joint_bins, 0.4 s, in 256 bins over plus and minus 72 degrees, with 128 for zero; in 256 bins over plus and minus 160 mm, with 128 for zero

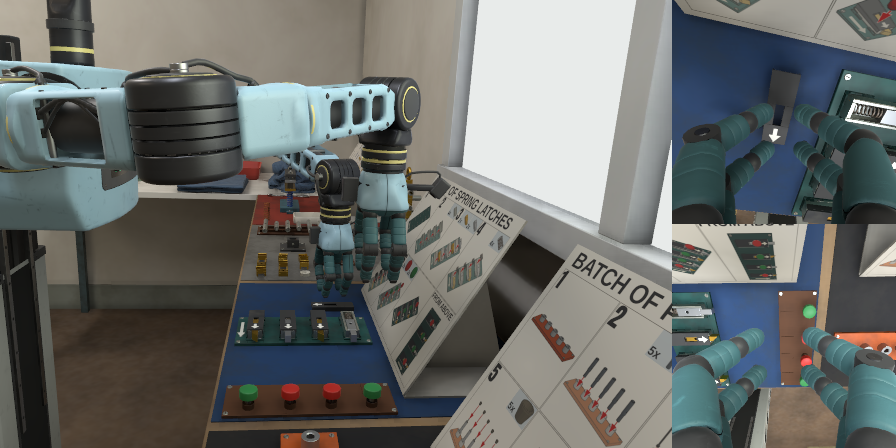R joints 94 44 -88 93 -87 95 -40, 508 -195 190, 0 0 -100, 0 -100 0, 30, tips 19 -24 131, 19 23 131, -19 23 131, -19 -23 131. L joints 82 31 -98 93 -97 78 -16, 479 102 49, 0 -1 -100, 19 -98 1, 16, tips 19 16 131, 19 -16 131, -19 -16 131, -19 17 131. Torso joints 664. Base. Camera 371 -888 419, 11 97 -24, 99 -10 4

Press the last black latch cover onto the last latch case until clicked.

128 128 128 128 128 128 128 70 128 128 128 128 128 128 128 128 128 128 128 128 128 129 128 128 127 127 121 38 128 128 128 128 128 128 128 128 128 128 128 128 128 128 128 128
